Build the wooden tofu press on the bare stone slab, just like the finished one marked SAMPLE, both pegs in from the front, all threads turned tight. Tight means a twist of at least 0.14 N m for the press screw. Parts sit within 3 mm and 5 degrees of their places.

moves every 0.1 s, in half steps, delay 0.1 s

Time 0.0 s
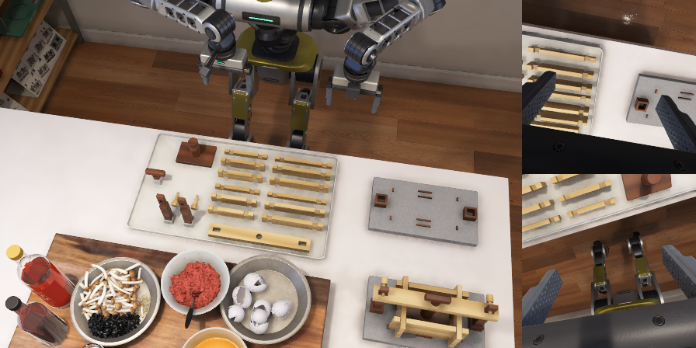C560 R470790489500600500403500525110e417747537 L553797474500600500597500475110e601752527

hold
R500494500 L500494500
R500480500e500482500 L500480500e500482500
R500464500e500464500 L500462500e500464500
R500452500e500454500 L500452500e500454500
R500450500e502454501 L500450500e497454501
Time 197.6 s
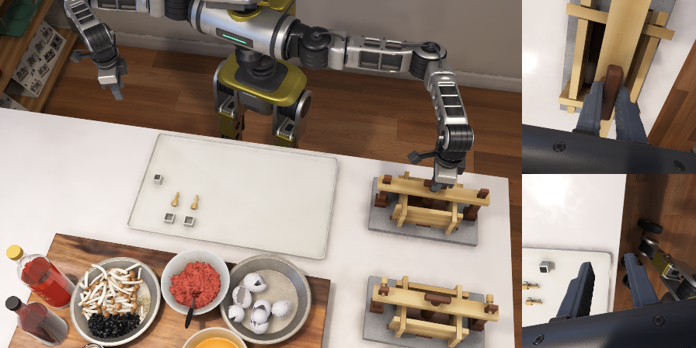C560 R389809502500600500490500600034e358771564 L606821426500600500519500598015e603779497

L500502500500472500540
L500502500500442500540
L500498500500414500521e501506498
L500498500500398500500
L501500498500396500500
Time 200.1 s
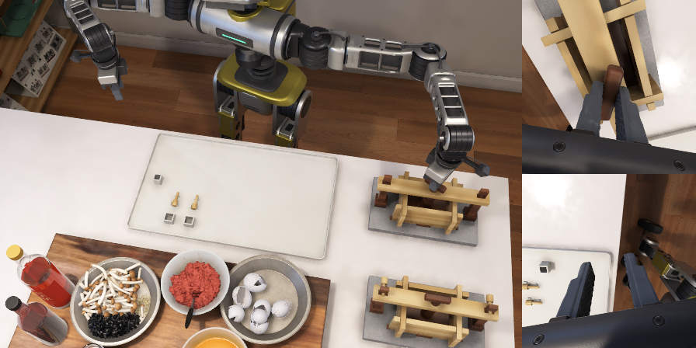C560 R389809502500600500490500600034e358771564 L606821426500600500425500434015e603779496

L500504500500612500500
L500504500500612500500e501502498
L500504500500614500500
L500504500500614500500
L500504500500614500500e501502498
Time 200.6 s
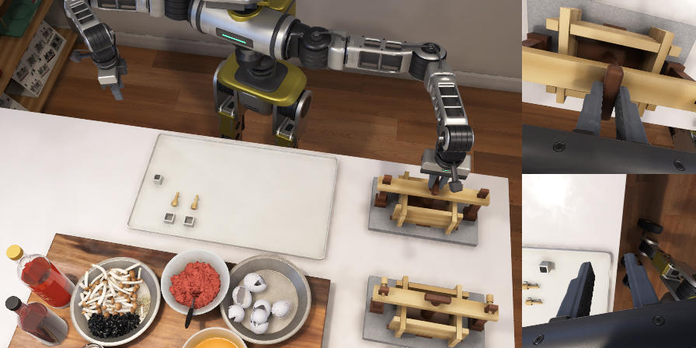C560 R389809501500600500490500600034e358771564 L606821426500600500405500531015e603779496

L500504500500614500500
L500504500500614500500
L500504500500614500500
L500504500500614500500e501504503
L501504498500606500500
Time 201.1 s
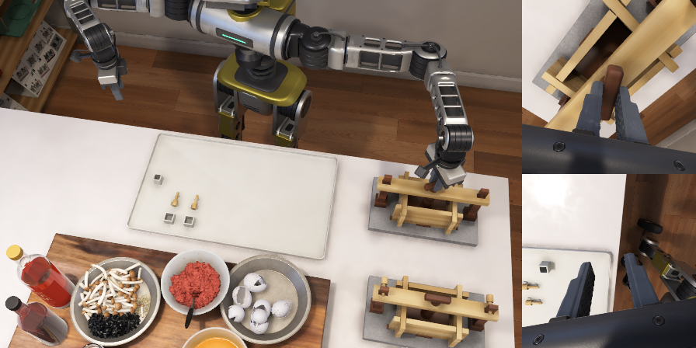C560 R389809502500600500490500600034e358771564 L606821426500600500479500598015e603779497

L501502498500566500500
L500502500502526501500
hold
L500502500500500500500
hold
L500502500500498500540
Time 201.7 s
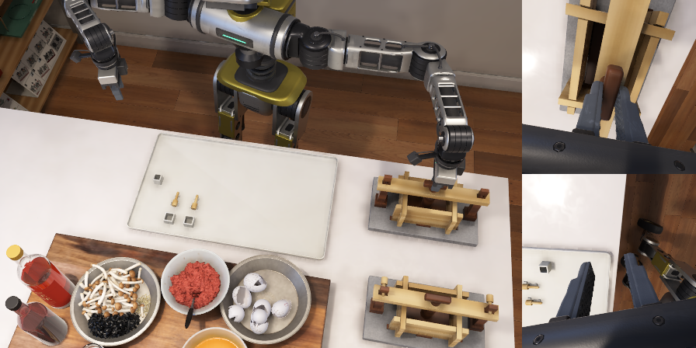C560 R389809501500600500490500600034e358771564 L606821426500600500519500598015e603779496

L500502500500488500540
L500502500500472500540
L500500500500442500527
L500498500500414500500e501506498
L501498498500400500500
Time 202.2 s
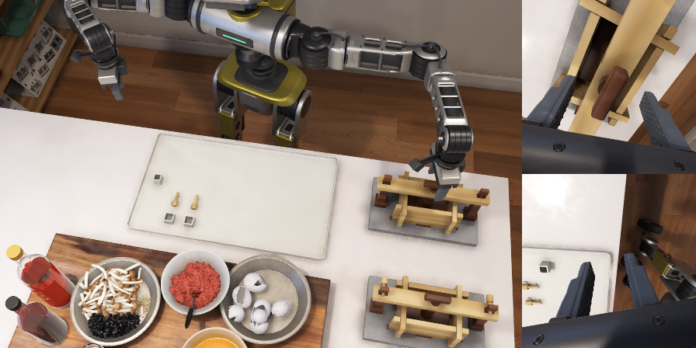C560 R389809501500600500490500600034e358771564 L606821426500600500488500599072e603779496

L501500498500396500500
L500500500500396500500
L499500502500396500500
L500500500500396500500e501506503
L500500500498396499500
